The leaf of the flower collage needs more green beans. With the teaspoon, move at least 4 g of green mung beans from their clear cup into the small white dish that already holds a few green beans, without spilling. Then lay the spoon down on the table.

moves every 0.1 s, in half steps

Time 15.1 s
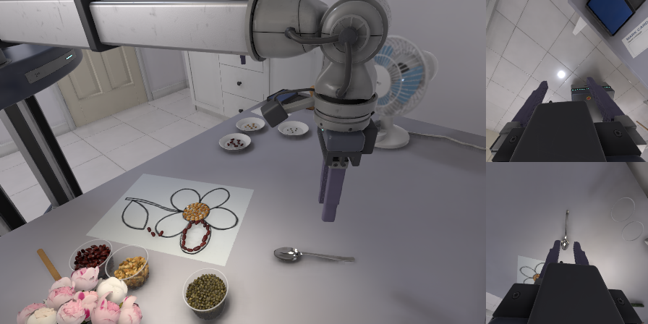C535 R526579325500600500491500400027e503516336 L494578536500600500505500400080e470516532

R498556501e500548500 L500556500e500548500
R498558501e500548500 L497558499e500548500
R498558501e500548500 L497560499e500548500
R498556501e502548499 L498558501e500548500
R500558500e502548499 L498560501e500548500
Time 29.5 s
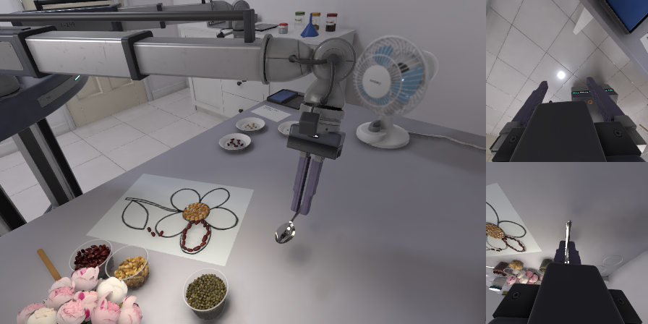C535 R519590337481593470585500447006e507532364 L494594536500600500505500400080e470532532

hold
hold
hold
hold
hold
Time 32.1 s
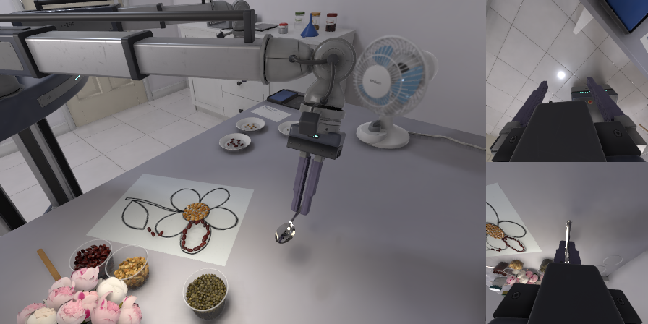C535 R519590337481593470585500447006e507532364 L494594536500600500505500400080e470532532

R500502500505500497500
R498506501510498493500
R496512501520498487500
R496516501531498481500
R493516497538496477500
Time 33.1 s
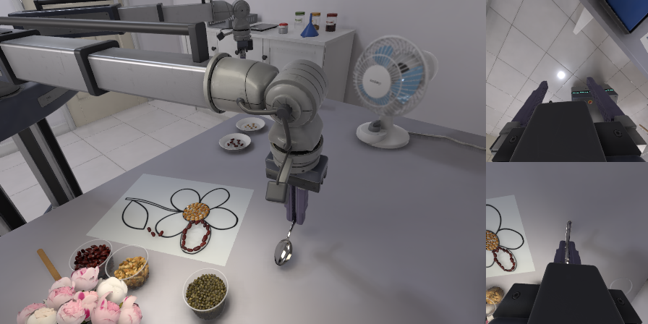C535 R517593336510598519587501451006e489532336 L494594536500600500505500400080e470532532

R486462483544496475500
R485454481544496475500
R479444476546496476500
R471436471545496477500
R459438468540496480500
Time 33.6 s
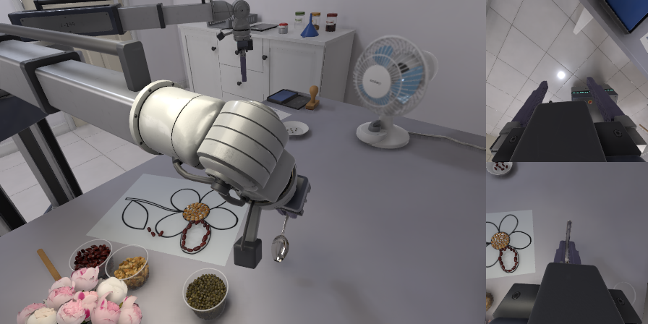C535 R512582330527580554589500454006e475532312 L494594536500600500505500400080e470532532

R449442467534496482500
R437458468524498489500
R431472469514498493500
R428486472
R430494475
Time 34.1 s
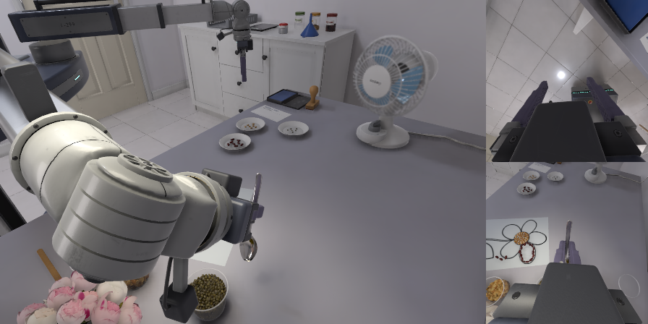C535 R497573321533566568590500456006e458532297 L494594536500600500505500400080e470532532

R440498480
R450498483
R466498489
R478498493
R492498498
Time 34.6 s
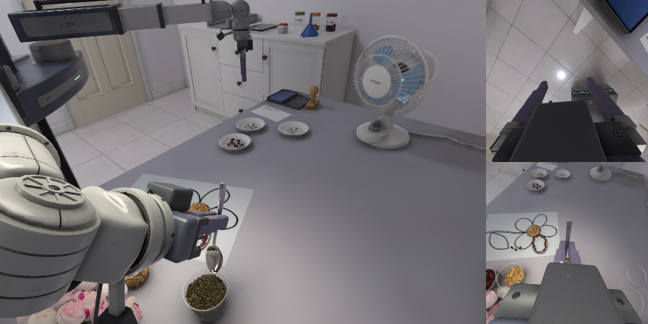C535 R486573318533566568590500456006e449532294 L494594536500600500505500400080e470532532

hold
R498498501
hold
hold
hold
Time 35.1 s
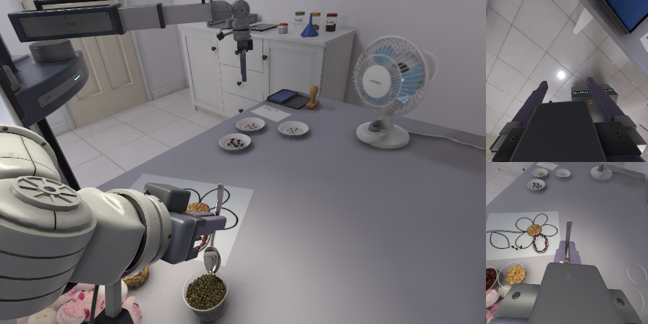C535 R486573317533566568590500456006e448532294 L494594536500600500505500400080e470532532

hold
hold
hold
hold
hold
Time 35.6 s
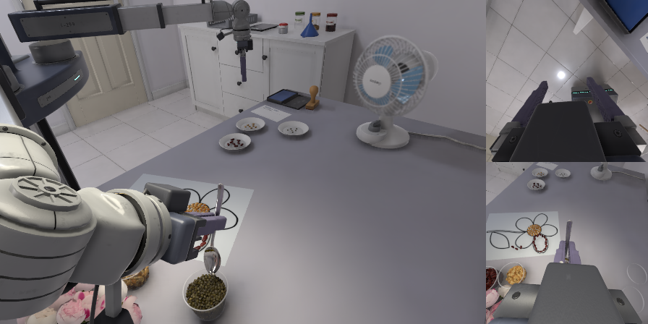C535 R486573317533566568590500456006e448532294 L494594536500600500505500400080e470532532

hold
hold
hold
hold
hold
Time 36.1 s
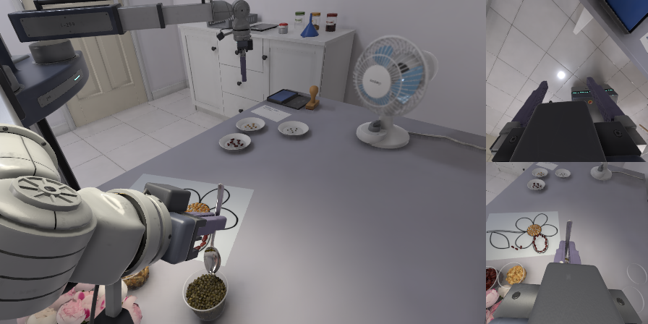C535 R486573317533566568590500456006e448532294 L494594536500600500505500400080e470532532

hold
hold
hold
hold
hold
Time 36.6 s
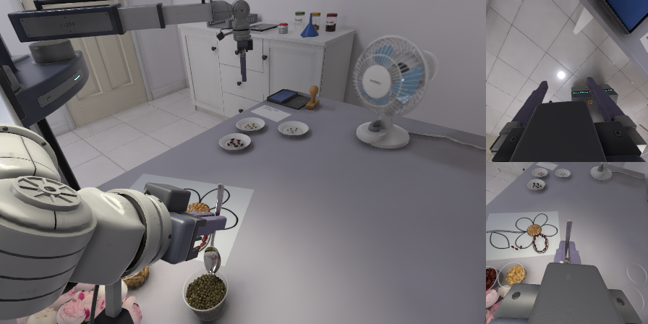C535 R486573317533566568590500456006e448532294 L494594536500600500505500400080e470532532

hold
hold
hold
hold
hold
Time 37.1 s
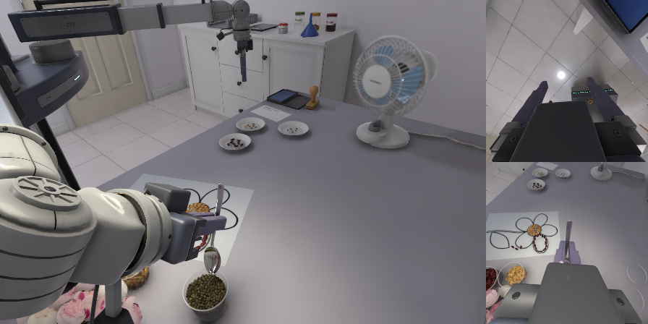C535 R486573317533566568590500456006e448532294 L494594536500600500505500400080e470532532

hold
hold
hold
hold
hold
hold
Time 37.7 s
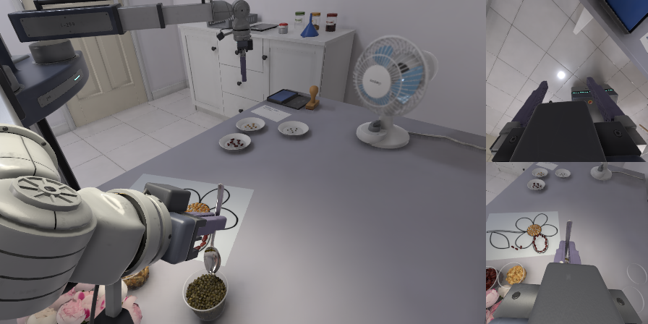C535 R486573317533566568590500456006e448532294 L494594536500600500505500400080e470532532

hold
hold
hold
hold
hold
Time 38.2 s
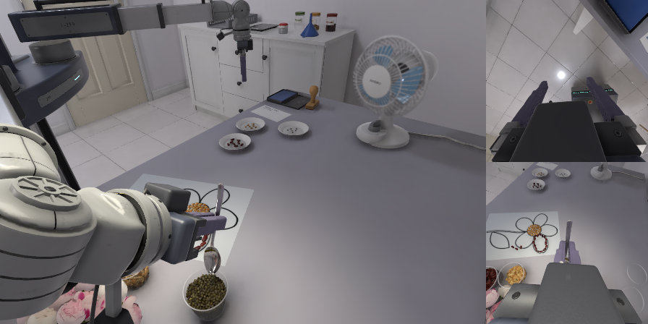C535 R486573317533566568590500456006e448532294 L494594536500600500505500400080e470532532

hold
hold
hold
hold
hold
hold
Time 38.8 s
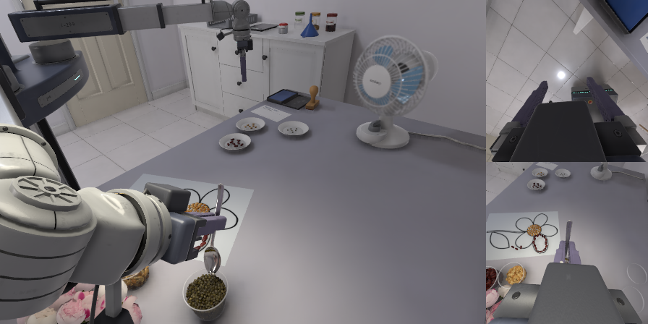C535 R486573317533566568590500456006e448532294 L494594536500600500505500400080e470532532

hold
hold
hold
hold
hold
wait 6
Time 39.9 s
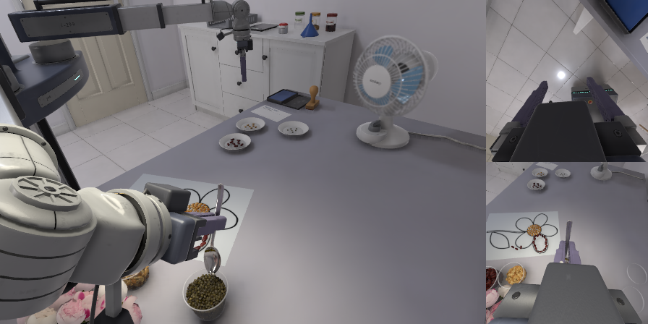C535 R486573317533566568590500456006e448532294 L494594536500600500505500400080e470532532

hold
hold
hold
hold
hold
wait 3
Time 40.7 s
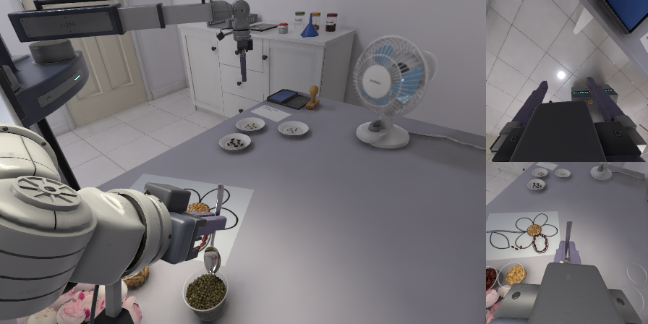C535 R486573317533566568590500456006e448532294 L494594536500600500505500400080e470532532

hold
hold
hold
hold
hold
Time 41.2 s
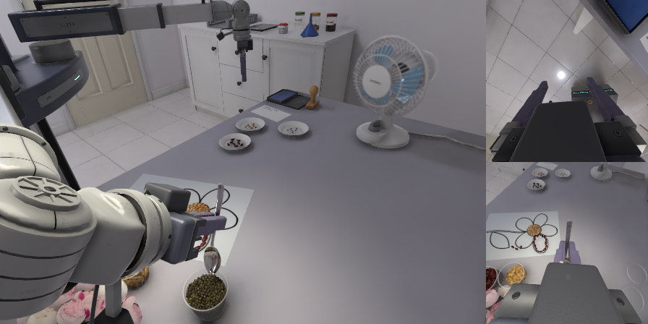C535 R486573317533566568590500456006e448532294 L494594536500600500505500400080e470532532

hold
hold
hold
hold
hold
hold
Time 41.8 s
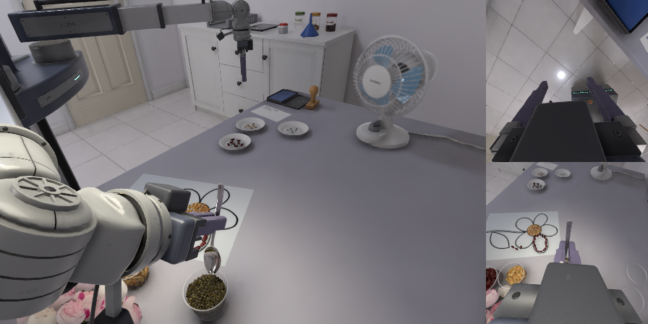C535 R486573317533566568590500456006e448532294 L494594536500600500505500400080e470532532

hold
hold
R499502503498500501500
R499508506495500503500
R499518506489500505500
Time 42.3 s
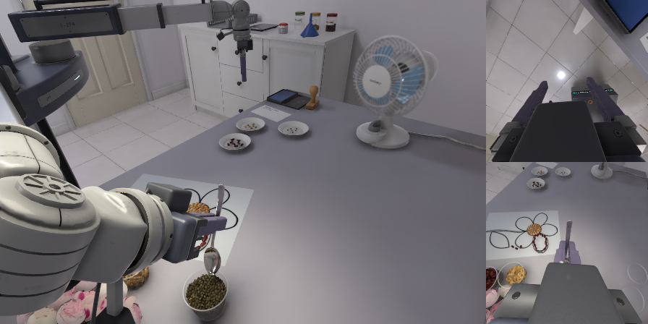C535 R486574318532567567590500456006e449532295 L494594536500600500505500400080e470532532

R500526507484500508500
R500532507478500510500
R499536506475500512500
R498536504475500512500
R499534503475500512500
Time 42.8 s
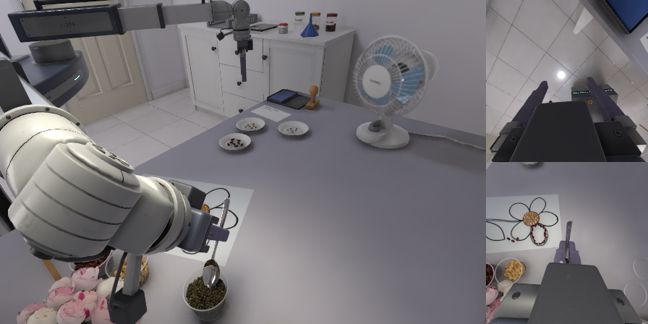C535 R486582319525581554590501456006e452532303 L494594536500600500505500400080e470532532

R500532500473500514500
R500530500473500514500
R498526501475500512500
R498522501475500512500
R497520499475500512500
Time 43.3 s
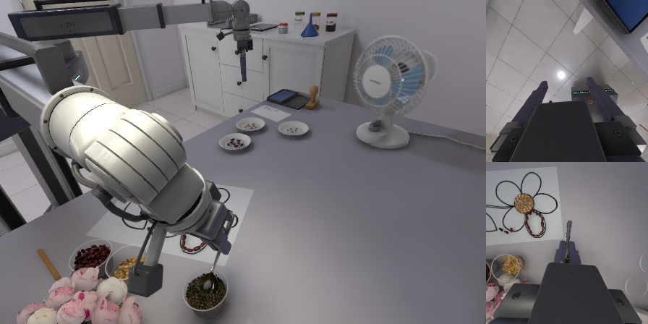C535 R486590319516593534590501456006e457532314 L494594536500600500505500400080e470532532

R499518498475500512500
R499514498475500512500
R498512501475500512500
R499508503475500512500
R501506504476500514500
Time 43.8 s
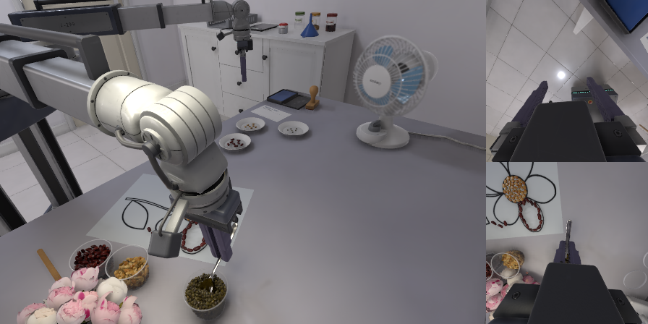C535 R486594319505599512590501456006e462532326 L494594536500600500505500400080e470532532

R502502506474500515500
R502500506473500514500
R503496508475500512500
R503492508475500512500
R503490508475500512500
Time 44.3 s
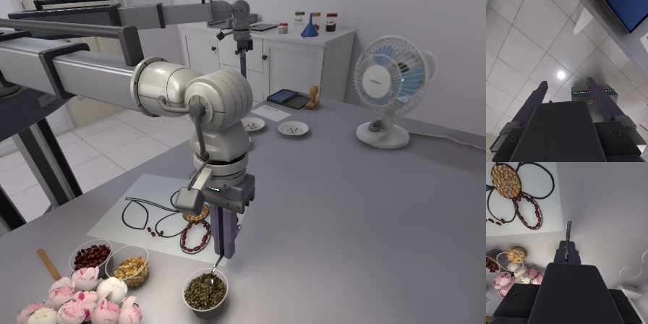C535 R487594320493599491589502455006e469532339 L494594536500600500505500400080e470532532

R502486506475500512500
R501484504475500512500
R499480503475500512500
R498478501473500514500
R498474501475500512500
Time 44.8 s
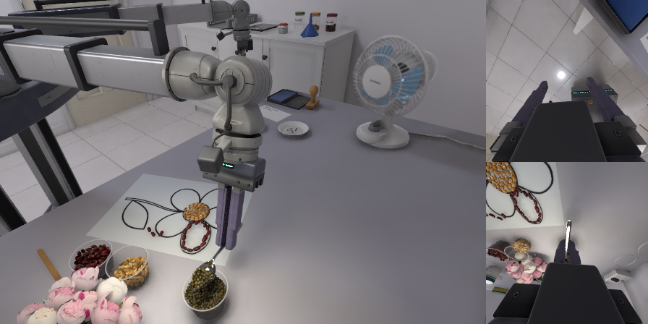C535 R487590321482593469589502455006e475532352 L494594536500600500505500400080e470532532

R497474499477500513500
R497476499481500511500
R498480497486500507500
R499486498489500505500
hold
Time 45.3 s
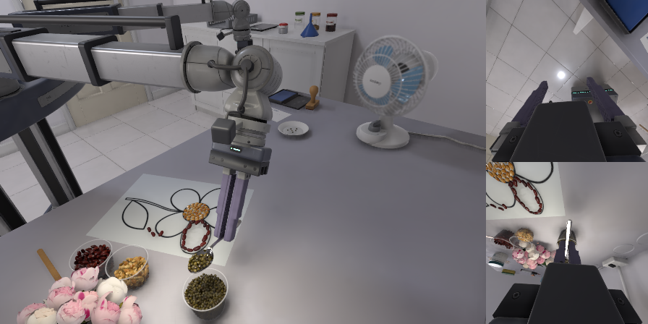C535 R487586320475586455589502455006e479532358 L494594536500600500505500400080e470532532

hold
hold
hold
hold
hold
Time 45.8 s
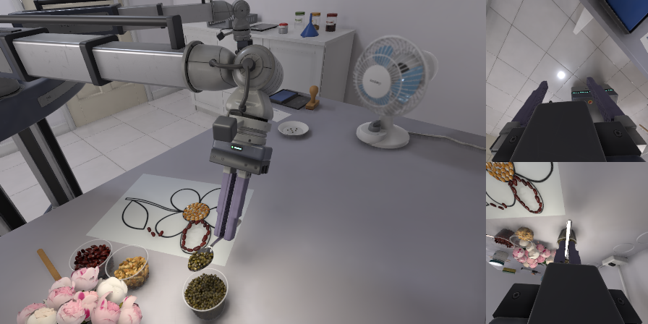C535 R487585320475586455589502455006e479532359 L494594536500600500505500400080e470532532

hold
hold
hold
hold
hold
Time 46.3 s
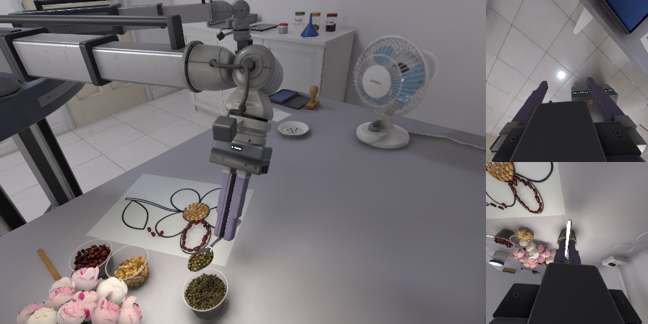C535 R487585320475586455589502455006e479532359 L494594536500600500505500400080e470532532

hold
hold
hold
hold
hold
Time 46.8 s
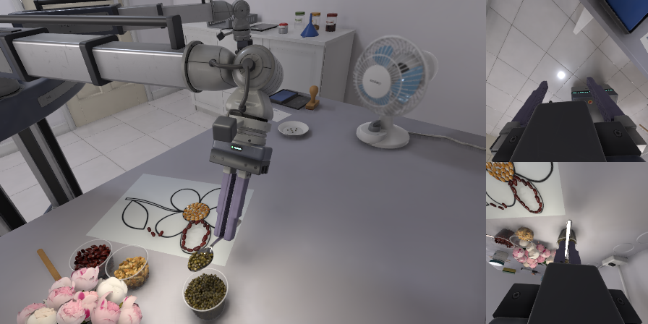C535 R487585320475586455589502455006e479532359 L494594536500600500505500400080e470532532

hold
hold
hold
hold
hold
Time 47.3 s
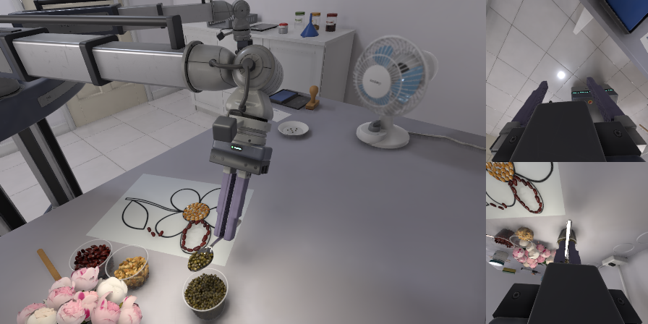C535 R487585320475586455589502455006e479532359 L494594536500600500505500400080e470532532

hold
hold
hold
hold
hold
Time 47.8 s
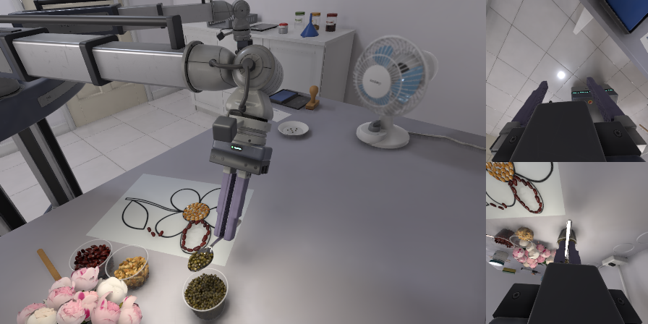C535 R487585320475586455589502455006e479532359 L494594536500600500505500400080e470532532

hold
hold
hold
hold
hold
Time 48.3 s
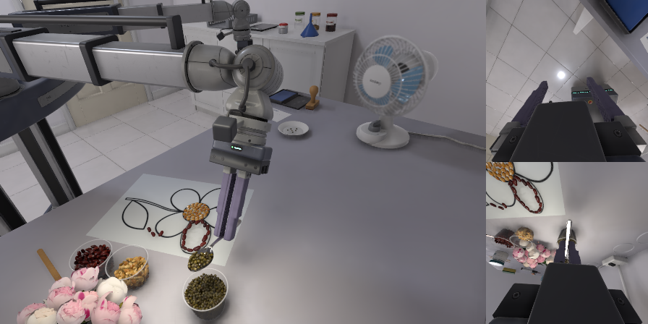C535 R487585320475586455589502455006e479532359 L494594536500600500505500400080e470532532

hold
hold
hold
hold
hold
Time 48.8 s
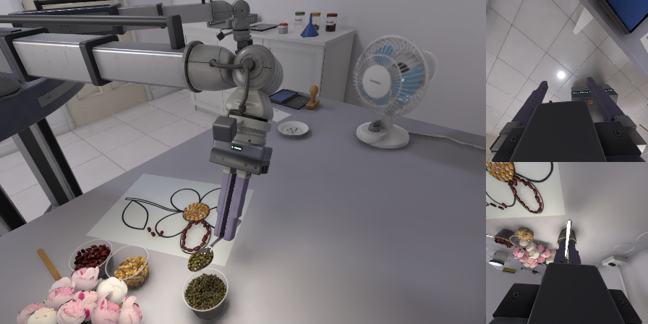C535 R487585320475586455589502455006e479532359 L494594536500600500505500400080e470532532

hold
hold
hold
R500498507
R502498513
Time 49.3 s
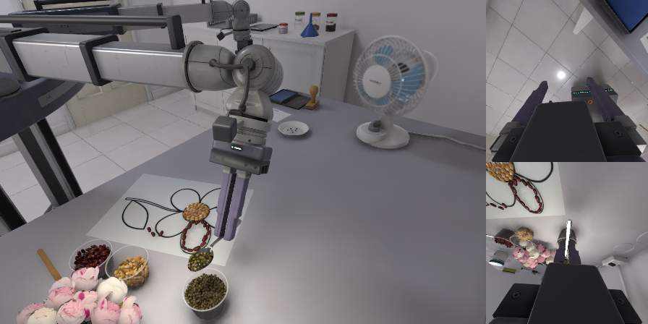C535 R487585321475586455589502455006e479532359 L494594536500600500505500400080e470532532

R506498527500498500500
R511498538500496500500
R515496555500494500500
R519496567500494500500
R522498579500492500500
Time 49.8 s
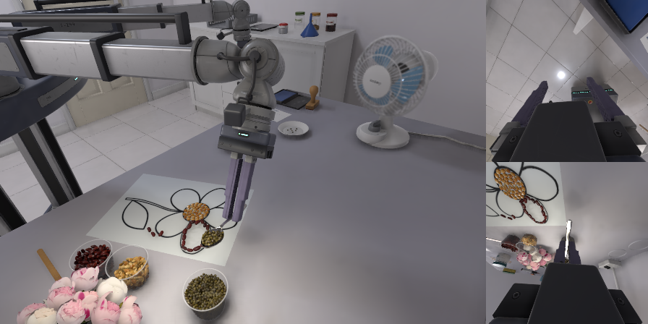C535 R490585331476585454591502458006e481532369 L494594536500600500505500400080e470532532

R527498590500492500500
R530498598500490500500
R530498601500490500500
R528498599500490500500
R528498599500490500500
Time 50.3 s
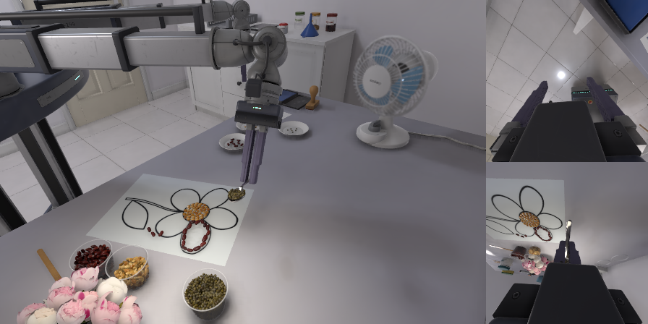C535 R497585355480585452594502466006e485532391 L494594536500600500505500400080e470532532

R528498599500492500500
R528498599500492500500
R530498598500490500500
R530498598502490499500
R528500599502490499500
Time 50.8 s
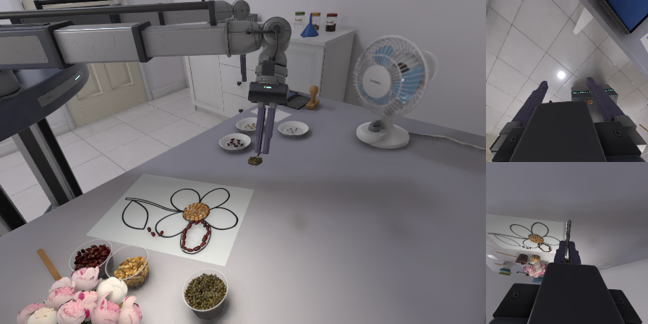C535 R505585380484585450596502473006e490532413 L494594536500600500505500400080e470532532

R528498599500490500500
R528498599500490500500
R530498598500490500500
R529498596500490500500
R528498599500492500500
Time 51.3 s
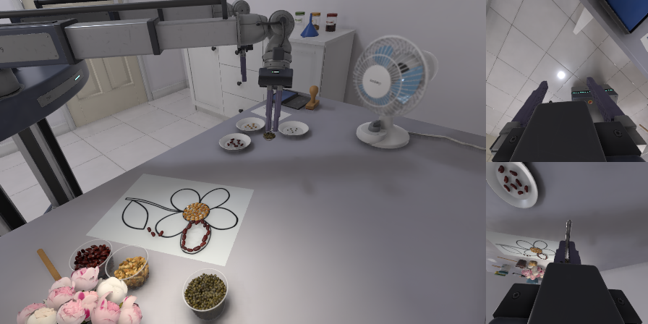C535 R513585405489585449598502482006e495532435 L494594536500600500505500400080e470532532

R527498597500492500500
R529498596500490500500
R529498596502490499500
R529498596502490499500
R529498596500490500500
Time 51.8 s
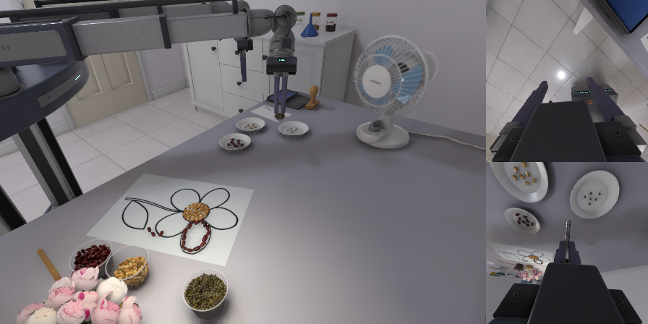C535 R520585430493585449599502490006e500532457 L494594536500600500505500400080e470532532

R528498595500490500500
R528500595503490501500
R528504595504492499500
R524508585509492499500
R520512576513492498500
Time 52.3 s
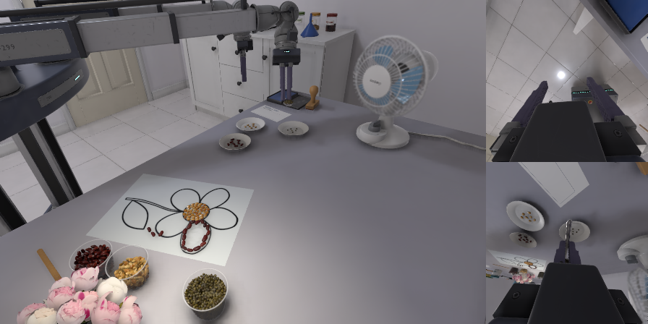C535 R528586453497587451600502498006e505532476 L494595536500600500505500400080e470532532

R516512559514494500500
R514512546514496500500
R509508530512498499500 L499498498
R503504519509498499500
hold
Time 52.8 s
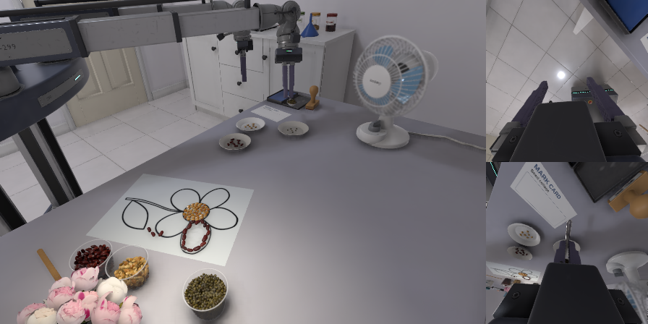C535 R531589464499592460600502502006e507532481 L494594536500600500505500400080e470532532

R499498503
hold
hold
hold
hold
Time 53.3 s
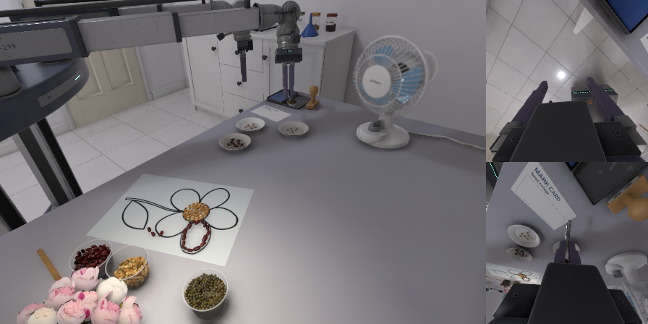C535 R531589465499592461600502502006e507532481 L494594536500600500505500400080e470532532

hold
hold
hold
hold
hold
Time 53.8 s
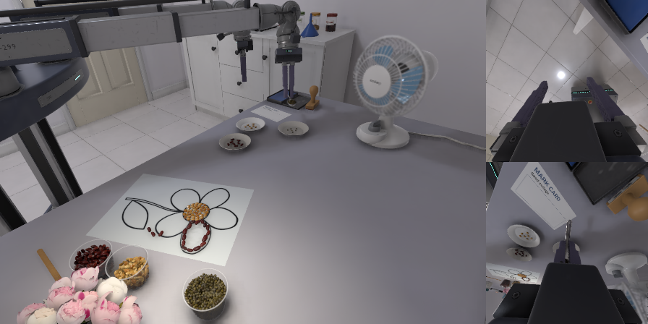C535 R531589465499592461600502502006e507532481 L494594536500600500505500400080e470532532

hold
hold
hold
hold
hold
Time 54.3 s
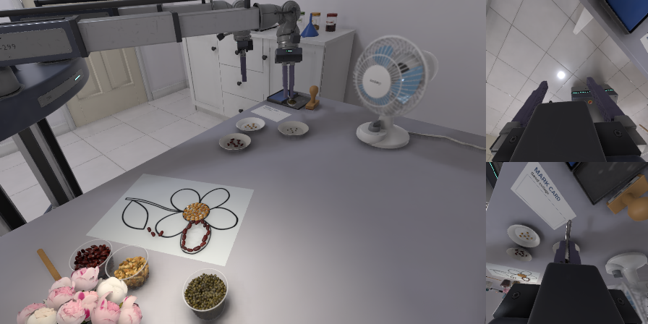C535 R531589465499592461600502502006e507532481 L494594536500600500505500400080e470532532

hold
hold
hold
hold
hold
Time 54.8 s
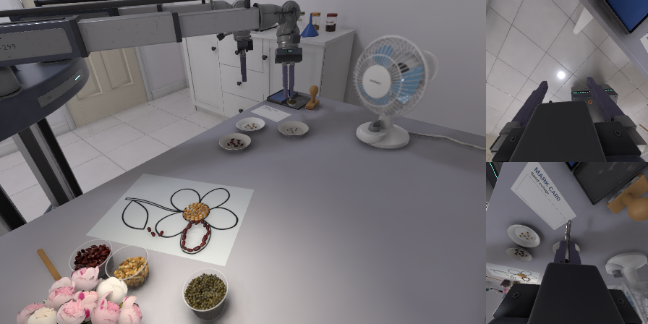C535 R531589465499592461600502502006e507532481 L494594536500600500505500400080e470532532

hold
hold
hold
hold
hold
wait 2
